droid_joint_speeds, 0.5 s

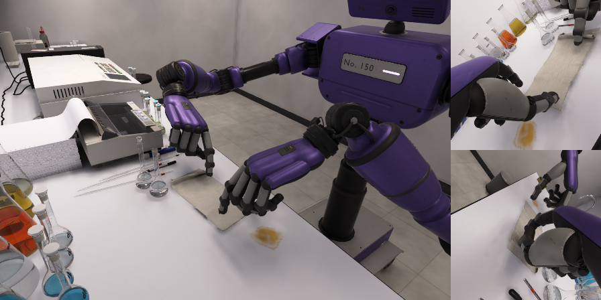R joints 70 34 -51 80 95 -73 -67, 882 -187 34, 29 16 -94, -12 98 13, 0, tips 57 136 166, 50 192 212, 10 70 112, -17 66 103, -38 66 95. L joints 55 25 -37 109 35 -89 22, 834 168 52, 15 0 -99, -90 42 -14, 39, tips 98 -76 206, 29 -185 213, 8 -98 191, -19 -72 156, -37 -66 119. Torso joints 397. Camera 1256 593 583, -50 -71 -50, -83 56 4

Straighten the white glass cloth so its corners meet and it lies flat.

[0.00, 0.00, 0.00, 0.00, 0.00, 0.00, 0.00, 1.00, 0.000, 0.000, 0.000, 0.000, 0.000, 0.000, 0.000, 0.000, 0.000, 0.000, 0.000, 0.000, 0.000, 0.000, 0.000, 0.00, 0.00, 0.00, 0.00, 0.00, 0.00, 0.00, 0.69, -0.026, -0.108, -0.079, 0.024, -0.038, -0.025, 0.003, -0.159, -0.035, -0.011, -0.222, -0.012, -0.054, -0.233, 0.020, 0.000]
